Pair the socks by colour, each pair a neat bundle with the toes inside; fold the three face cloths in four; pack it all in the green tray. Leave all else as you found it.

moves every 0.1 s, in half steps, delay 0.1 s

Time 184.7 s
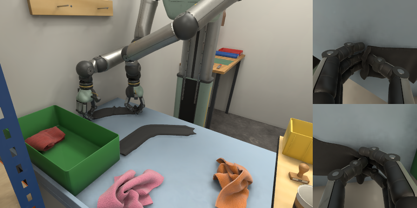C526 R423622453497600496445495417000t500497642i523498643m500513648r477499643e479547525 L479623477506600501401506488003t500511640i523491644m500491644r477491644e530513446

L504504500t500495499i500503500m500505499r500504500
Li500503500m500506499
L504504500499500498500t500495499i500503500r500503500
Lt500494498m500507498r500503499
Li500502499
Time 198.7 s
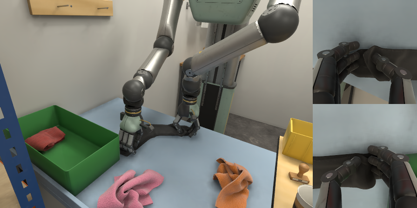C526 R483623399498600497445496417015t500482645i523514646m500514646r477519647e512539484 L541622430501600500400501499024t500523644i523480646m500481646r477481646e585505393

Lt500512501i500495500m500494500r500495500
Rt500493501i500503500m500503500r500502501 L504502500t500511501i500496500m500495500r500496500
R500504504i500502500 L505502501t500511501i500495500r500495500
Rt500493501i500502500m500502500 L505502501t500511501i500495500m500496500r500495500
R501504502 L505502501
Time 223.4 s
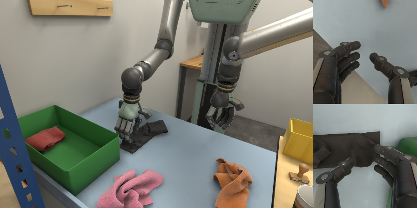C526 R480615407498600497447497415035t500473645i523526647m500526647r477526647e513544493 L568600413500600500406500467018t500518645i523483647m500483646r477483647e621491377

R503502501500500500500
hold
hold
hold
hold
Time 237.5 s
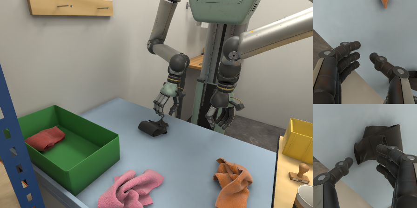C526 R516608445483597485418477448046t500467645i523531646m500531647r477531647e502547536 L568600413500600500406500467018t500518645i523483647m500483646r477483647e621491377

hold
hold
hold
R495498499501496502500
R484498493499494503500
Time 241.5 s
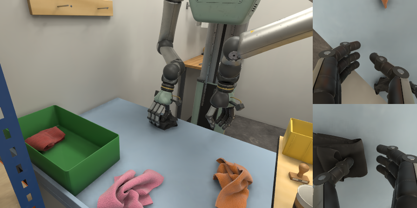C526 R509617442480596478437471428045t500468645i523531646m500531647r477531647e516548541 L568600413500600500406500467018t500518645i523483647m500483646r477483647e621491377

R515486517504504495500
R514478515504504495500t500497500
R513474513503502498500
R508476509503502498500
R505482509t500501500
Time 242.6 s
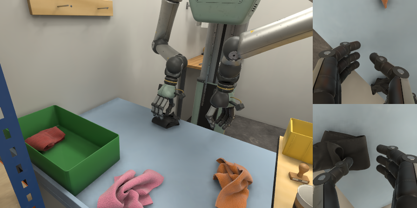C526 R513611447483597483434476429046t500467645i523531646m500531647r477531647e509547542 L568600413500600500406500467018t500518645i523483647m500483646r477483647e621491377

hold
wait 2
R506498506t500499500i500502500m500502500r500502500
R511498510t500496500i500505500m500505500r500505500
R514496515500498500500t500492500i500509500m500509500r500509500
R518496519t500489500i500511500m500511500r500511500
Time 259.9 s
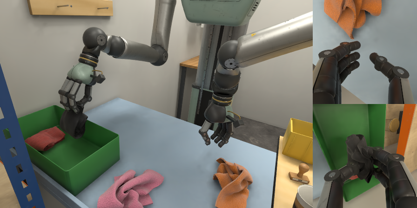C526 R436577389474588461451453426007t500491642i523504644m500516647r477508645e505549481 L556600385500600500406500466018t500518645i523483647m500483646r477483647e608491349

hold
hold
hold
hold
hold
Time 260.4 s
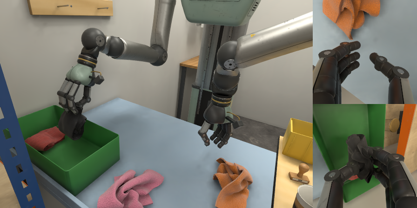C526 R435577389474588461451453426007t500491642i523504644m500516647r477508645e505549480 L555600385500600500406500466018t500518645i523483647m500483646r477483647e608491349

hold
hold
hold
hold
hold
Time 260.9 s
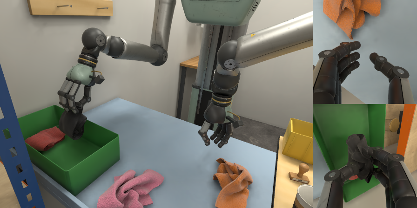C526 R435577389474588461451453426007t500491642i523504644m500516647r477508645e505549480 L555600385500600500406500466018t500518645i523483647m500483646r477483647e608491349

hold
hold
hold
hold
hold
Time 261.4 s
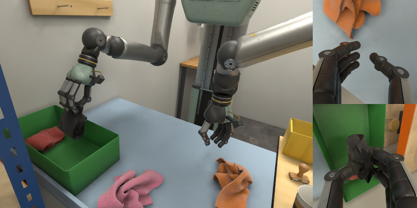C526 R436577389474588461451453426007t500491642i523504644m500516647r477508645e505549480 L555600385500600500406500466018t500518645i523483647m500483646r477483647e608491349

hold
hold
R489504497
R477510488
R465516481502500499500
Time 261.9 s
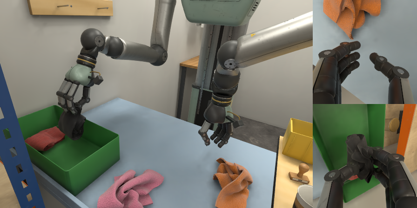C526 R434578388474588461451453426007t500491642i523504644m500516647r477508645e504549480 L555600385500600500406500466018t500518645i523483647m500483646r477483647e608491349

R457522479
R453524476502500499500
R455526478
R457528479
R465528484502500499500
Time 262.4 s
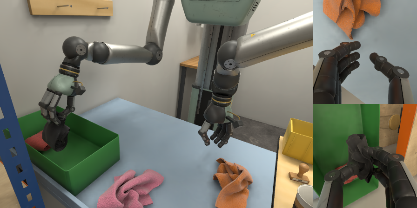C526 R422585381475589462451455425007t500491642i523504644m500516647r477508645e498546470 L555600385500600500406500466018t500518645i523483647m500483646r477483647e608491349

R473528486
R478528487
R482530490500500500500
R485528490
R488532491502500499500
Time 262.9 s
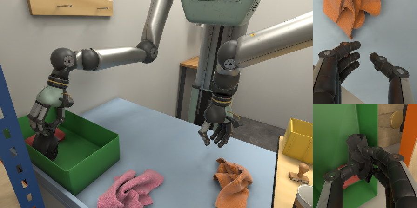C526 R415594377476590464450457425007t500491642i523504644m500516647r477508645e492542464 L555600385500600500406500466018t500518645i523483647m500483646r477483647e608491349

R490532492
R492530495
R493530500
R496528505502500499500
R498528508503500498500
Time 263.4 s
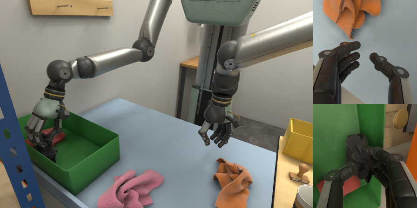C526 R413603375477591464450458424007t500491642i523504644m500516647r477508645e489540462 L555600385500600500406500466018t500518645i523483647m500483646r477483647e608491349

R501528513
R502526515502500499500
R506526518503500498500
R506522518503500498500
R508522521503500498500
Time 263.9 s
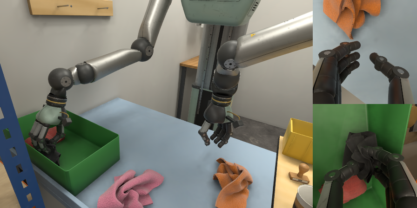C526 R413610378478592467449460423007t500491642i523504644m500515647r477508645e488540462 L555600385500600500406500466018t500518645i523483647m500483646r477483647e608491349

R507520524503500498500
R508518525503500498500
R508518525503500498500
R508516525503500498500t500513494
R508514525503500498500
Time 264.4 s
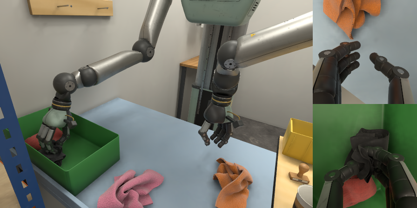C526 R415616385480593470449464422007t500491643i523504644m500515647r477508645e489541465 L555600385500600500406500466018t500518645i523483647m500483646r477483647e608491349

R505512525503500498500
R504512523505500497500r500493497
R503510521i500496499
R501508521503500498500t500514493
R500506516
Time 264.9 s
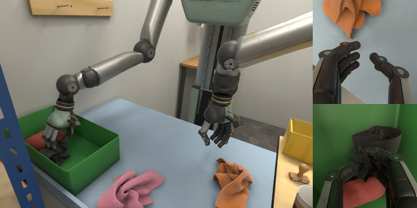C526 R416619390482595473448468421007t500491643i523504644m500515647r477508645e490543467 L555600385500600500406500466018t500518645i523483647m500483646r477483647e608491349

R501504513m500487496
R501504509502502499500
hold
hold
hold
R504500507t500511494i500498499m500488496r500495498
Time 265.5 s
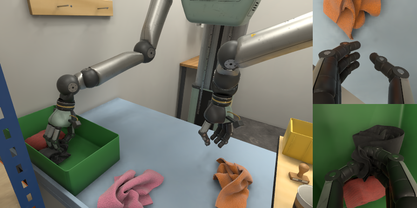C526 R416620391483595474447468421007t500491643i523504644m500516647r477508645e490543468 L555600385500600500406500466018t500518645i523483647m500483646r477483647e608491349

R510498508t500502498i500505501m500495498r500501500
R510500508t500491501i500513502m500502499r500509501
R508500505t500488502i500515502m500504500r500511501
R505498501t500487502i500514502m500504500r500511501
Rt500489501i500511501m500503500
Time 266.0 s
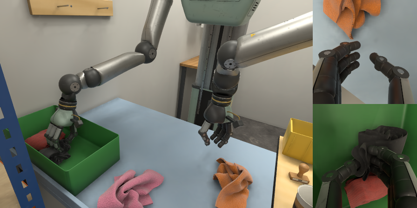C526 R418620393483595474447469421018t500483644i523515646m500519647r477516646e491544469 L555600385500600500406500466018t500518645i523483647m500483646r477483647e608491349

R502498499t500496501i500508501m500502500r500503500
hold
Rr500499500
Rt500501500i500501500
hold
Ri500499500
Ri500498500
Rm500499500
Ri500498501
Ri500498500
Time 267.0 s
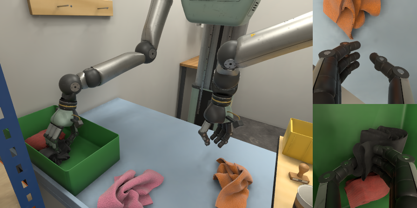C526 R418619392483595474447469421025t500478645i523522647m500520646r477520647e491544469 L555600385500600500406500466018t500518645i523483647m500483646r477483647e608491349

hold
Ri500498500
R503500501
R503498501503500498500
R504498502507498496500
R503498505507498496500i500499499
R507498508508500493500
R508496509509500492500
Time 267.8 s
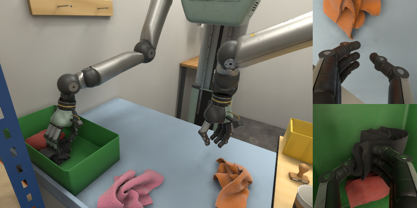C526 R419619392485596478447473419025t500478645i523520647m500520647r477520647e490543468 L555600385500600500406500466018t500518645i523483647m500483646r477483647e608491349

R508494509512500493500
R508494509512500493500i500501500
R512496512510500494500m500499500
R513496513509500495500
R514494515508500493500
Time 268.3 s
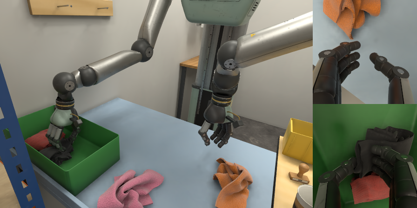C526 R421619395491599487446484417025t500478645i523520646m500520647r477520647e487542467 L555600385500600500406500466018t500518645i523483647m500483646r477483647e608491349

R513494518509500492500
R511492514509500495500
R507488508505500497500
R504480502
R502468499497500502500
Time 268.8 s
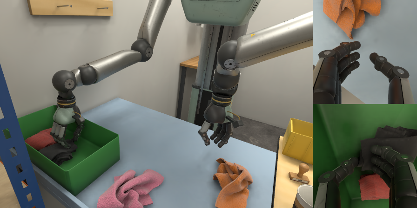C526 R424617398496600494445493417025t500478645i523520646m500520647r477520647e487542467 L555600385500600500406500466018t500518645i523483647m500483646r477483647e608491349

R500458496493500504500
R500452496493500504500
R501450497493500504500
R503452498491500505500
R509456499490500506500
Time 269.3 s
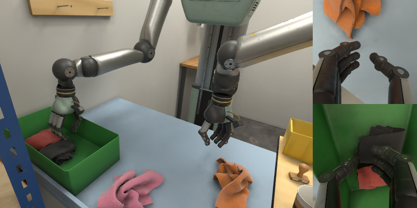C526 R423606397493599489446487417024t500478645i523520646m500520647r477520647e490543469 L555600385500600500406500466018t500518645i523483647m500483646r477483647e608491349

R514456501490500506500
R517456501490500506500
R522458501490500506500
R522466501491500505500
R517472501496500505500
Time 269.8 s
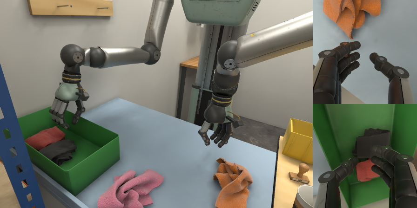C526 R427594396487597480447476419024t500478645i523520646m500520647r477520647e497546473 L555600385500600500406500466018t500518645i523483647m500483646r477483647e608491349

R511482503497500502500
R504492502498500501500
R502498503
hold
hold
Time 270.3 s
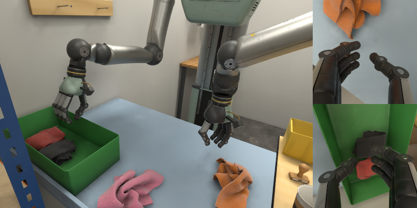C526 R429590396485596477447472420024t500478645i523520646m500520647r477520647e499547476 L555600385500600500406500466018t500518645i523483647m500483646r477483647e608491349

R501498502
hold
R503498501500498500500t500497500i500503500m500504500r500504500 L495498499t500503500i500497500m500497500r500497500
R506496499501492502500t500496500i500505500m500505500r500505500 L482500492500498500500t500507500i500493500m500494500r500494500
R511492496502486503500m500505500 L468502484500494500500t500508500i500492500m500493500r500493500
R515492494501480506500 L456502477500492500500
R520490491502476508500 L447502473500492500500i500497500
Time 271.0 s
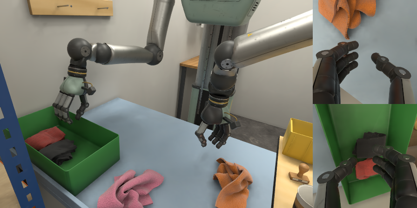C526 R430590396485596477452473417031t500475645i523524646m500524647r477524647e499547476 L551601383500600500406500465027t500523645i523478647m500478646r477478647e606492349

R524490490504474507500 L444504473500492500500
R524490490504474507500 L445506474498492501500m500499500
R525492487502474508500 L445506474498492501500
R527492486502474508500 L448506475500490500500
R530494487504472507500 L449508477501490502500
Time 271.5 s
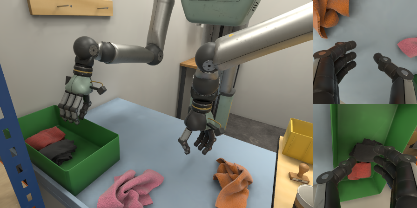C526 R435588393484596477473473408034t500474645i523525646m500525647r477525647e499548477 L538602376500600500409500458033t500526645i523475647m500475646r477475647e595493351

R530496487503472505500 L450510478500492500500
R529498485503472505500 L454508481500492500500
R532498483503470505500 L454508481502490499500
R532498483503470505500 L457512482501490497500
R534498482501472506500 L460512484501492497500
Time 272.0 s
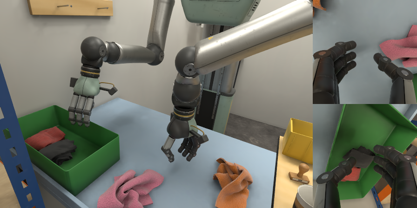C526 R444587388485596475502475403034t500474645i523525646m500525647r477525647e501548477 L523605369501600501414502450034t500527645i523475647m500475646r477475647e584495354

R534498482501470506500 L461514486501492497500
R534498482502472503500 L464514486501492497500
R534498482502474503500 L468514489502492499500
R530498484502476503500 L473512490500492500500
R523498488502482503500 L482508492500494500500
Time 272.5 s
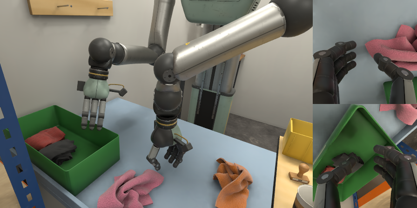C526 R453587383487596473529478407034t500474645i523525646m500525647r477525647e502548476 L512609364504600503418505443034t500527645i523475647m500475646r477475647e572498361

R517498493501490502500 L489504497
R508498498500496500500
L501500502
R501498502
hold
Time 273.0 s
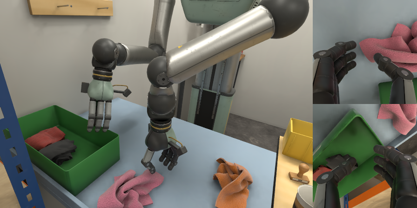C526 R456587381488596473538479410034t500474645i523525646m500525647r477525647e503548475 L509611363504600503419505441034t500527645i523475647m500475646r477475647e568499364

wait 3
L503498501
hold
hold
L503498501
hold
hold
L500500500
L498506497499504498500
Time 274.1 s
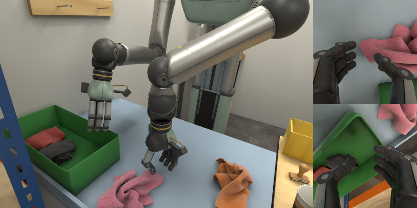C526 R456587381488596473538479410034t500474645i523525646m500525647r477525647e503548475 L509611363504600503419505441034t500527645i523475647m500475646r477475647e568499363

L496512498497506499500
L495514499498508501500
L496516498499508503500
L498520497499508503500
L501520497498506501500
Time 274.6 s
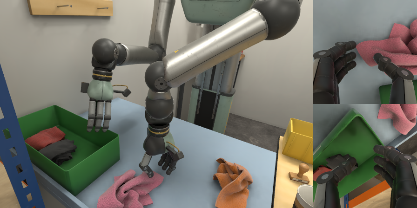C526 R456587381488596473538479410034t500474645i523525646m500525647r477525647e503548475 L508615362504600502416504445034t500527645i523475647m500475646r477475647e566500366

L500520500
L501518502
L501518502
L501514502
L503510501
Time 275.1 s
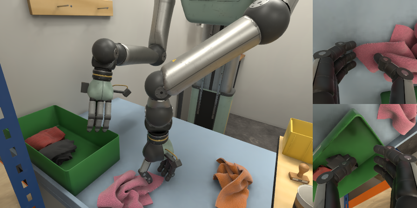C526 R456587381488596473538479410034t500474645i523525646m500525647r477525647e503548475 L507620361503600502415504448034t500527645i523475647m500475646r477475647e563503370

hold
hold
Lt500501500
hold
L504502502
hold
L505502501
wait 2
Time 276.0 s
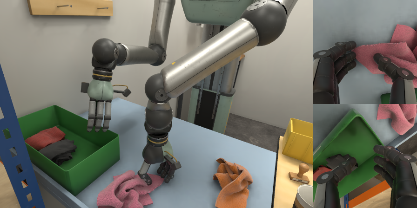C526 R456587381488596473538479410034t500474645i523525646m500525647r477525647e503548475 L507622361503600501415503448033t500526645i523475647m500475646r477475647e563504370

hold
L505504501t500502500
hold
Lt500502501
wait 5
L505504501500500500500
L508504498498500504500
L510504497496500505500
L510504497498498504500
